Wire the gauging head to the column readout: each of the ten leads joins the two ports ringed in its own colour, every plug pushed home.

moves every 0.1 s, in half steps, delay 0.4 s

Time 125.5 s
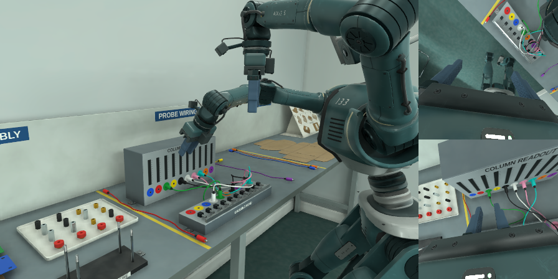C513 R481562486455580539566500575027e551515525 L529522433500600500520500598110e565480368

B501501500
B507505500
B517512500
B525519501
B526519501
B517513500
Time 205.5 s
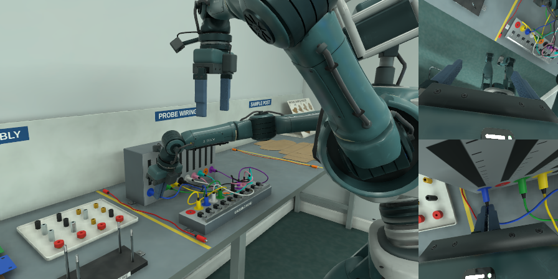C513 R458603481472593525565499576005e545543488 L504522410499600500544500590110e522480339

hold
hold
R469496529
R465496532
hold
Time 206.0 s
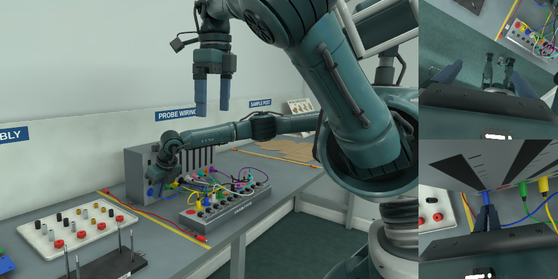C513 R457603482473593525566499576007e544543485 L504522411499600500544500590110e522480339

hold
R465496532
hold
hold
R482498517
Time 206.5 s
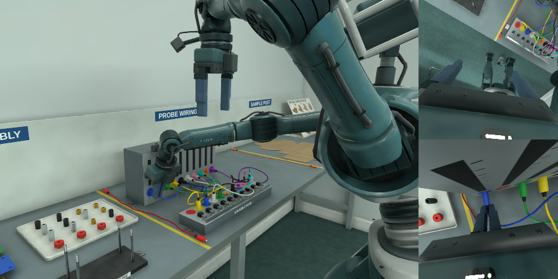C513 R457603483474593525566498575007e544542481 L505521410499600500544500590110e522480339

R495500504506498513520
R498500501
R498500501
hold
hold
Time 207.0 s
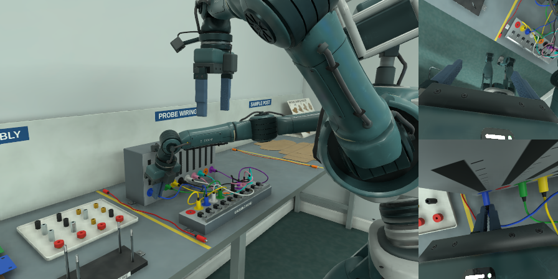C513 R457603483472592526566498575007e545543487 L504522411500600500544500590110e521480339

hold
R501496498
R509472494
R517442487500500500494
R519418485
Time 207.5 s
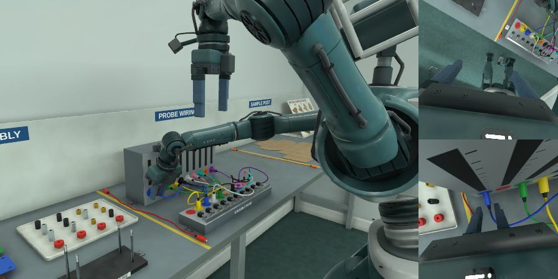C513 R457603483469591527565500576027e545543490 L503522411500600500544500590110e521480339

R518406489
R522398504498504501500
R536402525496510499500
R562434554489520499500
R586472574483528498500
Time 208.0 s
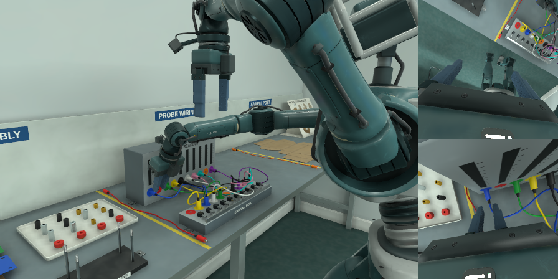C513 R460590480469591527565500576021e546535496 L503522411500600500544500590110e522480339

R598496585483532498500
R602502586482534496500
R601502582482534496500
R600500585484534496500
R600500585484534496500
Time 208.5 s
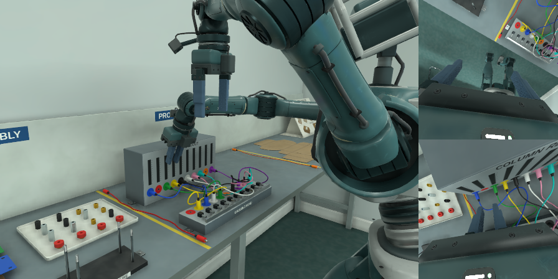C513 R475573492472593524576506564021e557528519 L503522411500600500544500590110e522480339

R602502586484536496500
R602502584484536496500
R600500587486534493500
R598500585486534493500
R600500585488534493500
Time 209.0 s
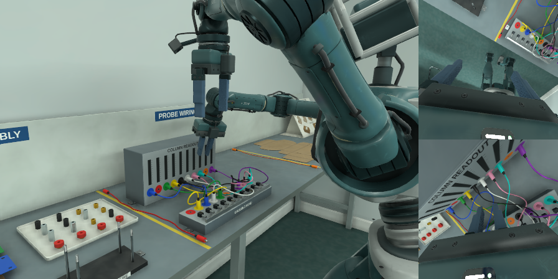C513 R501572513480596518592513538021e580530541 L503522411500600500544500590110e522480339

R600498585488536495500
R600498585490536494500
R600498585490534492500
R597498583490534492500
R597498583490534492500
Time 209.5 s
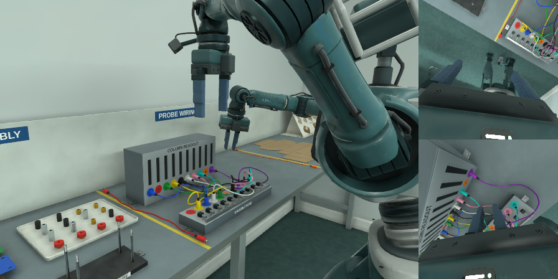C513 R527572535488599511599511506021e607532551 L503522411500600500544500590110e522480339

R598498585492536492500
R598496585492534492500
R597498583494534491500
R600498585493536489500
R600496585493536489500
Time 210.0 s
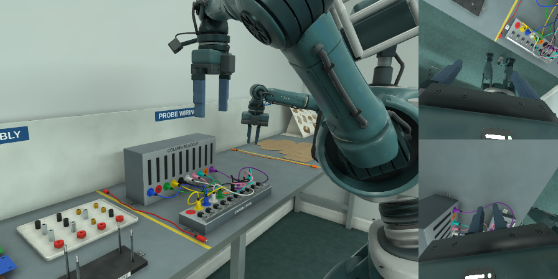C513 R553571557496600504596505474021e631531552 L503522411500600500544500590110e522480339

R596496586495534491500
R598498587497534488500
R600498587497534488500
R600498585497534488500
R600498585496536486500
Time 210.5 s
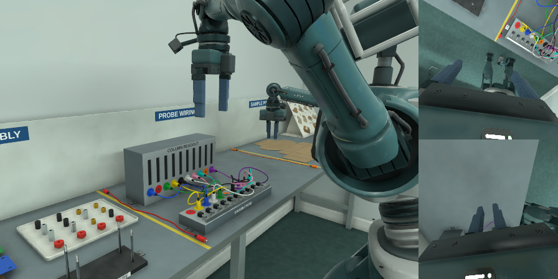C513 R579571579504600496583495445021e644530549 L503522411500600500544500590110e522480339

R598502579498540484500
R590520558498554478500
R581540530498568471500
R562556500501574466500
R548564479502576462500
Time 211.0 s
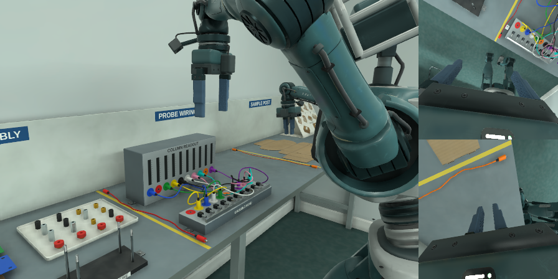C513 R606570601512599489561484422021e644530549 L503522411500600500544500590110e522480339

R541568468506576461500
R538568465507576459500
R537566467511572458500
R535564468511568458500
R530552473511554464500
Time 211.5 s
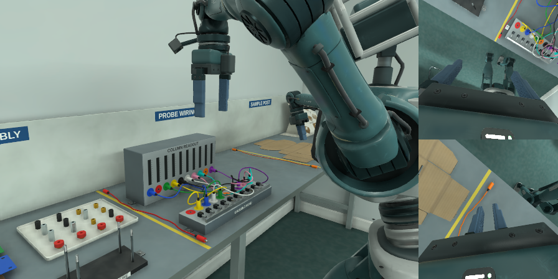C513 R623582603528593476498476403021e642533549 L503522411500600500544500590110e522480339

R522538482509540473500
R510520491507522486500
hold
hold
R500498500
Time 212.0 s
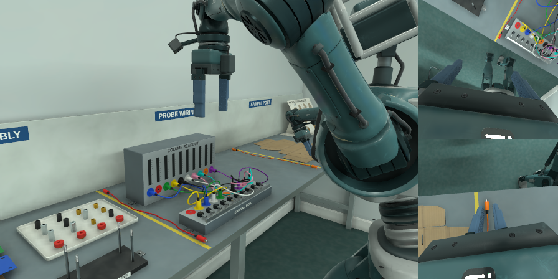C513 R632598596543583464440496420021e640536550 L503522411500600500544500590110e522480339

hold
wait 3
R503526503
R506552507499498498500
R506560507
R504548505
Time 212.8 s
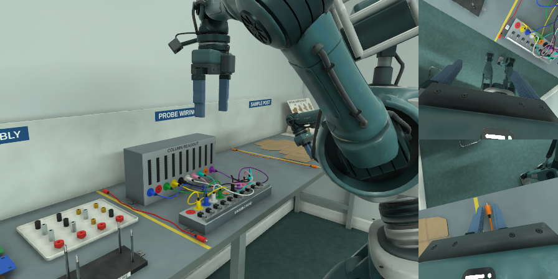C513 R633599595544582463435500424021e641537550 L503522411500600500544500590110e522480339

R501526502
R500510500
hold
R500500500500500500479
hold
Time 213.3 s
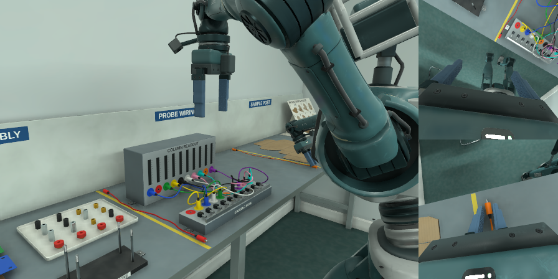C513 R634611596545581463436500424021e635542550 L503522411500600500544500590110e522480339

hold
hold
hold
hold
R495470495
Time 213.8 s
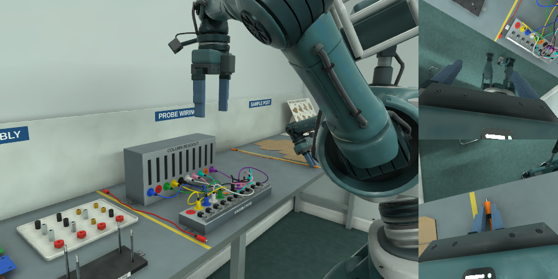C513 R634611596544582463436500423013e635542550 L503522411500600500544500590110e522480339

R483442484501500502500
R458434460
R435446437501500504500
R418456421501500504500
R412458414501502504500
R407458411501502504500
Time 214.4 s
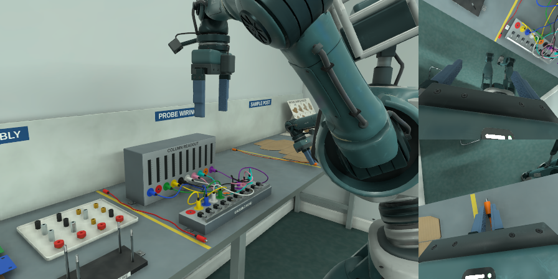C513 R631603594544582464436501423012e641537549 L503522411500600500544500590110e522480339

R407456411501502504500
R407456411501502504500
R407458411501502504500
R410460413501500504500e464500512 Le500500500
R410460415501500504500e454496515
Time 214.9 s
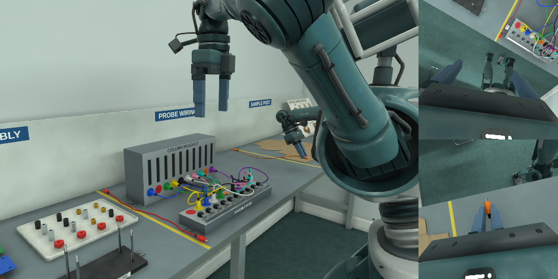C513 R610592573541585466436501423012e646533548 L503522411500600500544500590110e522480339

R409456415501500504500e444494515
R408458413501500504500e433496514
R410458415e426496512
R410458415503502503500
R410458415503502503500
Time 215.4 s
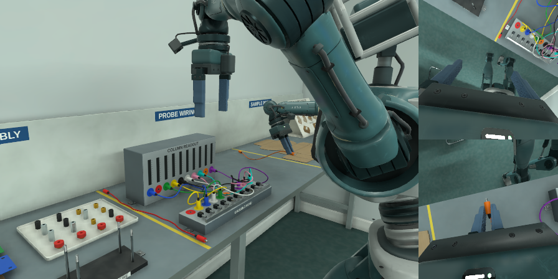C513 R586581551538587468436501423012e636533551 L503522411500600500544500590110e522480339

R410458413503500503500e408470498 Le500500500
R408458413501500504500e404454491
R409458415504500505500e404446483
R412466412e404454474
R417476409503500503500
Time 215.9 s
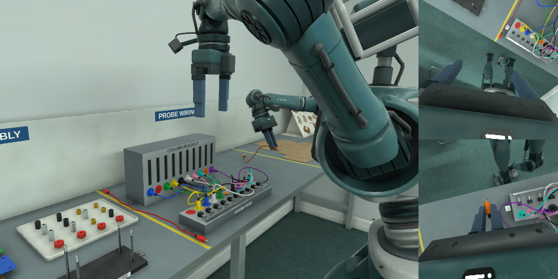C513 R563570529536589471436501423012e614530552 L503522411500600500544500590110e522480339

R444514408501502504500
R472554406501502504500
R505590418
R524604429501500502500
R538600436510500514500
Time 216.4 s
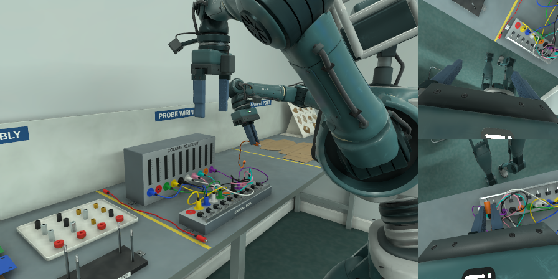C513 R540562505533591473436501423012e590520546 L503522411500600500544500590110e522480339

R547584437522500529500
R547550446537500546500
R541520460549500557500
R500500485555498564500
R454496513555498566500
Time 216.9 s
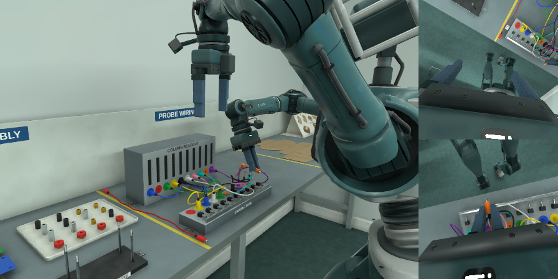C513 R543585485526594479436501424012e587528545 L503522411500600500544500590110e522480339

R406492536555500566500e431476452
R381486551553500566500e440482454
R377484552550500563500e447496458
R393490548546500554500e452506459
R428512532531500537500e461518465
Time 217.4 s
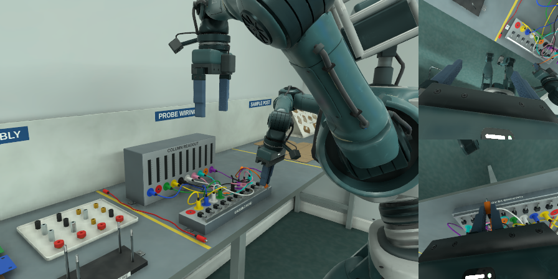C513 R543589481474594523436501423012e576522538 L503522411500600500544500590110e522480339

R463534516518500520500
R488532508
R497514503502500501500
hold
R501500502
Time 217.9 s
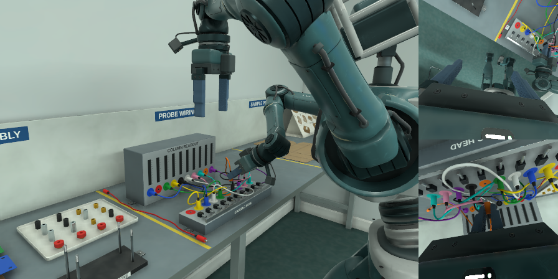C513 R518588491438560551436500423012e565524529 L503522411500600500544500590110e522480339

R501500502500500500500
hold
R500500500
hold
hold
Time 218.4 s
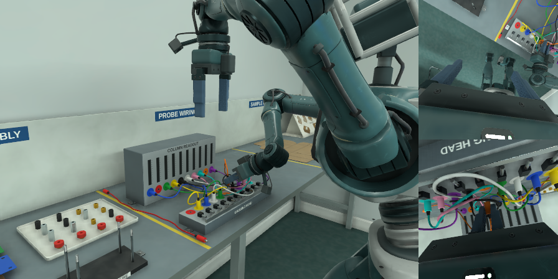C513 R517591492437557553436500423012e564525528 L503522411500600500544500590110e522480339

hold
R497520503
R495540505501500502500
R497544503
R498536501
R500530500
R500532500
R500526500
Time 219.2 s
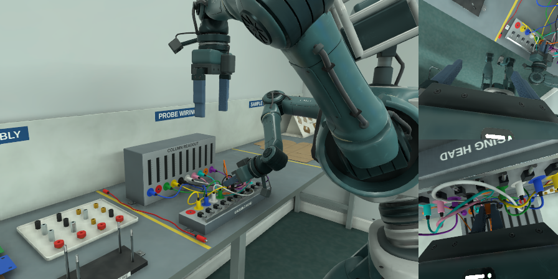C513 R516596492437557553436500423012e563530528 L503522411500600500544500590110e522480339

hold
hold
R500512500e504496505
R500502500495498495515e504486505
R500500500
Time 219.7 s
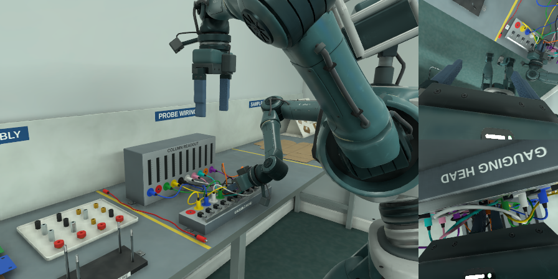C513 R516600492436554554435500424012e562533527 L504522411500600500544500590110e522480339

hold
hold
R503496497499500498500
R517476485
R530452473501498498494
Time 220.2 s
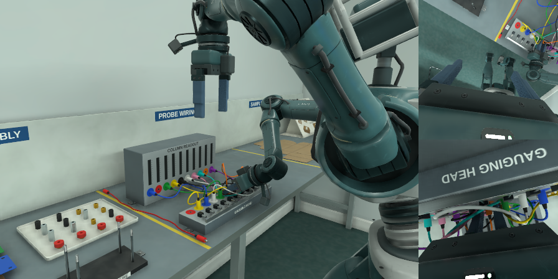C513 R516600492436556553436499423027e563531527 L503522411500600500544500590110e522480339

R531424475506494490500e498448494
R521404486513490480500e503404489
R516388506520484468500e527376499
R516388527525478456500e557382518
R527418567529470447500e592410548
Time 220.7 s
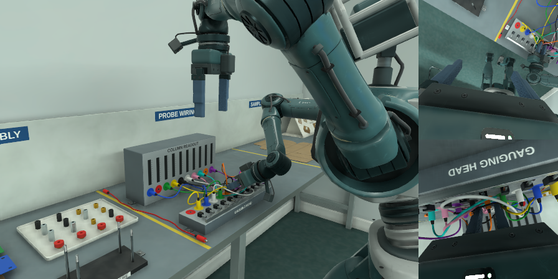C513 R521593489437557552437501423021e562526526 L503522411500600500544500590110e522480339

R538460602531462438500e614456569
R544490623530460436500
R545500629528458436500
R545504627524456437500
R545502629522454436500
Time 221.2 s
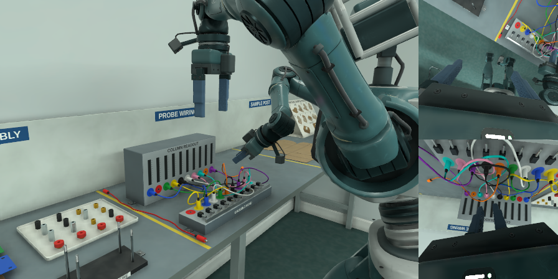C513 R527569497449567554460537416021e580501535 L503522411500600500544500590110e522480339

R545502629520454435500e604530532
R545502627518452435500e590552527
R545502629516452436500e576556521
R545504629511452435500e559546513
R541508628509450435500e539534506
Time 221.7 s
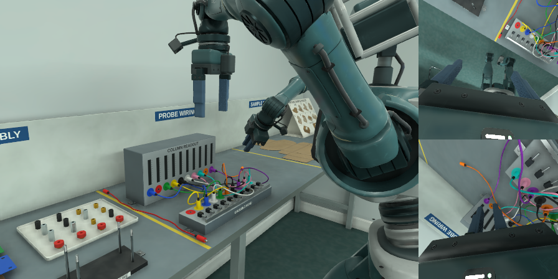C513 R538569531471578555522562425021e611505548 L503522411500600500544500590110e522480339

R534522624505450436500e518524504
R508554606504456445500e483522505
R481586582500466454500e445518505
R462606558499474465500e420530503
R454608544499478473500e413536499
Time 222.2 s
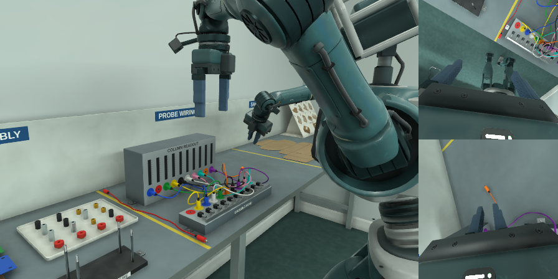C513 R550570564495583556580537452021e625516551 L503522411500600500544500590110e522480339

R458596530501482479500
R468570519500486485500
R479538508
hold
hold
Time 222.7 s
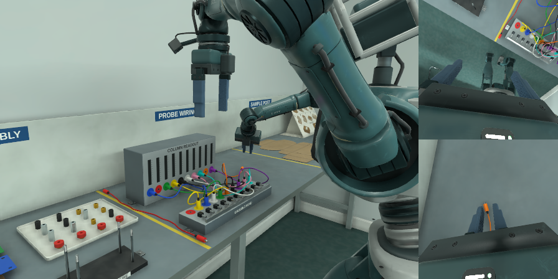C513 R545594582510583555597505475021e608523551 L503522411500600500544500590110e522480339

hold
hold
hold
hold
R502520499
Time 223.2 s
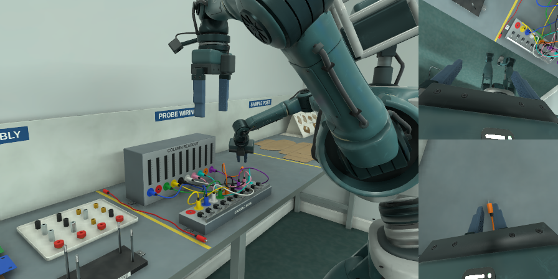C513 R541601584512582556598500479021e604525550 L503522411500600500544500590110e522480339

R502542501
R502552501499500498500
R501544502
R500526500
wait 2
R500500500500502500479
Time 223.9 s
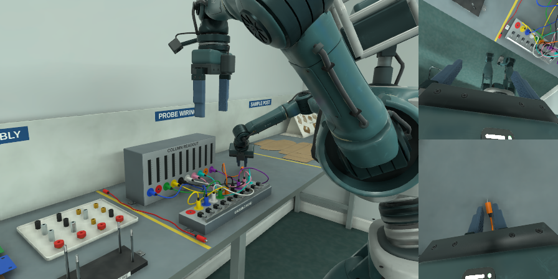C513 R542608584512582556598500479021e601529550 L503522411500600500544500590110e522480339

hold
R500500500500500500500
hold
hold
hold
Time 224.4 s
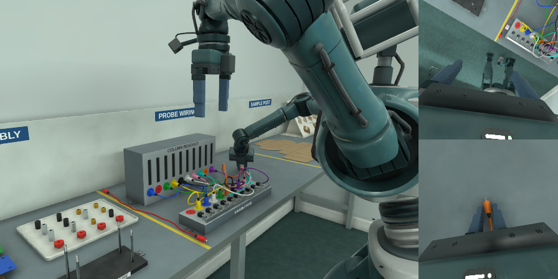C513 R542611585513582556598500478014e601530550 L503522411500600500544500590110e522480339

R497470490
R495438483500498500500
R493408483498492501500
R495396489496488499500
R488388485494480500500e534454501
R478392473493472498500
